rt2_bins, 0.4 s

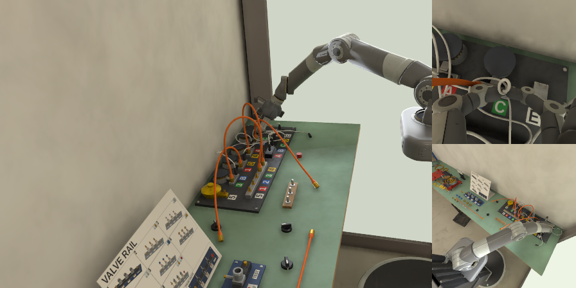R 806 -352 64, 57 11 -82, 18 -98 0, 4, tips 0 -15 157, 30 126 156, 0 12 162, -30 123 159. Base. Camera 278 1547 1019, 33 -83 -46, -94 -31 -12

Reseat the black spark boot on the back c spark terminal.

0 116 127 123 134 115 128 255 128 128 128 128 128 128 128 128 128 128 128 128 128 128 128
